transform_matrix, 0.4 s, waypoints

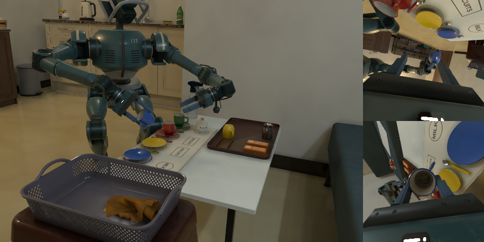R 565 28 166, 25 75 -61, -16 -59 -79, 58. L 525 212 185, -15 -90 -41, 99 -15 -3, 78. Base. Camera 1752 -201 543, -90 30 -31, 30 95 4
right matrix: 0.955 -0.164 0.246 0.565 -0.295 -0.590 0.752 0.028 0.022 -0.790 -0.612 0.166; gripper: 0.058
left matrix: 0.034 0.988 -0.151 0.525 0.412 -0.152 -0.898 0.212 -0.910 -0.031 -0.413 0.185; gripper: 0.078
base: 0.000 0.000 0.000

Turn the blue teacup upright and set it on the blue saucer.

right matrix: 0.967 0.003 0.255 0.586 -0.121 -0.875 0.468 0.010 0.224 -0.484 -0.846 0.133; gripper: 0.050
left matrix: 0.363 0.917 -0.163 0.499 0.711 -0.386 -0.587 0.299 -0.602 0.097 -0.793 0.162
